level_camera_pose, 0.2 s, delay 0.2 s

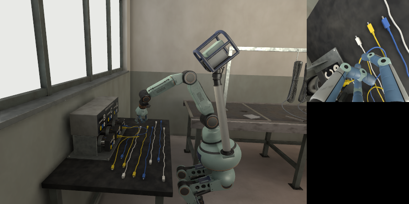R -96 519 1442, -16 91 38, 38 41 -83, 29, tips 0 29 102, 16 10 147, -17 10 146. Base. Camera 599, 1 24 97, 100 -3 0
R476630611484591538538541417029t500500500i500500500m500500500 B500500500

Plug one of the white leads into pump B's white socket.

R477632617494591541512541410029i499500501
